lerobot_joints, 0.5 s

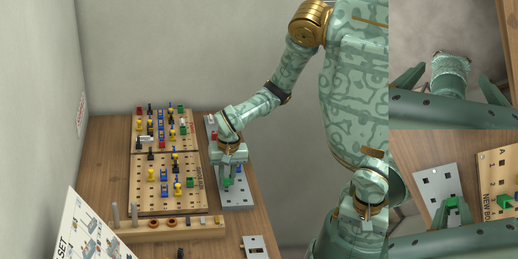R joints -21 20 16 121 68 -125 5, 235 -379 860, 0 0 -100, 59 -80 0, 21. L joints 14 -3 -35 102 66 -150 99, 346 43 899, 0 0 -100, 0 -100 0, 110. Torso joints 440. Base. Camera 1315 165 1774, -73 -45 -52, -52 85 0
{"right_j1.pos": -20.8, "right_j2.pos": 19.9, "right_j3.pos": 15.5, "right_j4.pos": 121.0, "right_j5.pos": 68.2, "right_j6.pos": -124.7, "right_j7.pos": 4.9, "right_grip.pos": 19, "left_j1.pos": 14.5, "left_j2.pos": -3.2, "left_j3.pos": -35.4, "left_j4.pos": 102.2, "left_j5.pos": 65.8, "left_j6.pos": -149.5, "left_j7.pos": 98.5, "left_grip.pos": 100, "t1.pos": 439.6, "forward.pos": 0.0, "left.pos": 0.0, "turn_left.pos": 0.0}

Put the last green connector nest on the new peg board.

{"right_j1.pos": -26.2, "right_j2.pos": 27.3, "right_j3.pos": 26.1, "right_j4.pos": 124.8, "right_j5.pos": 83.3, "right_j6.pos": -129.6, "right_j7.pos": -15.1, "right_grip.pos": 0, "left_j1.pos": 14.5, "left_j2.pos": -3.2, "left_j3.pos": -35.4, "left_j4.pos": 102.2, "left_j5.pos": 65.7, "left_j6.pos": -149.5, "left_j7.pos": 98.5, "left_grip.pos": 100, "t1.pos": 439.5, "forward.pos": 0.0, "left.pos": 0.1, "turn_left.pos": 0.0}
